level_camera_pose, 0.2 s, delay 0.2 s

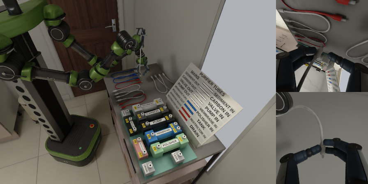R 39 439 981, 41 -5 91, -17 -98 3, 4, tips 0 -10 125, 12 11 131, -12 12 131. L 34 790 1009, -5 78 -62, 88 33 35, 26, tips 0 22 130, 12 -21 130, -12 -21 131. Base. Camera 1757, 1 70 72, 100 -1 0
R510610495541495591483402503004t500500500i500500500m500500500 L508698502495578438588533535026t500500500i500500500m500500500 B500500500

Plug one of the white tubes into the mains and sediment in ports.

R529613503537519591445426538000t500514491i500485491m500484490 L509699514496579439588532536026m500499500
